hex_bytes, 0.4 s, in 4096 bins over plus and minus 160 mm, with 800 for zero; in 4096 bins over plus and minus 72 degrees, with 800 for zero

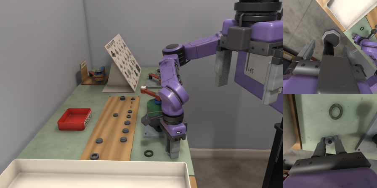R 90 494 624, 0 100 0, -30 0 95, 31. L 189 167 396, 0 100 0, -51 0 86, 94. Base. Camera 500, -1 41 91, 100 3 0

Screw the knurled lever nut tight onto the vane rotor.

7E08C45AC8007FF762C5C800800800800800800000800800800
